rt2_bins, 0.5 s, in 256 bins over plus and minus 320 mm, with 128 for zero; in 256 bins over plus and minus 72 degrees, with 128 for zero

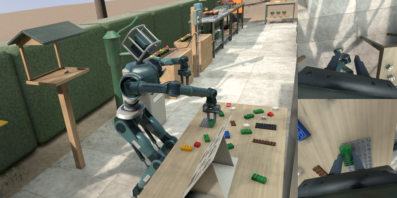R 545 -63 39, 0 1 -100, -100 7 0, 31. L 232 426 133, -1 0 -100, 91 -42 -1, 45. Base. Camera 835 -1719 917, -38 85 -38, 92 37 -10

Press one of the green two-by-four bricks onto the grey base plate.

0 127 127 125 127 128 129 254 128 128 128 128 128 128 151 128 128 128
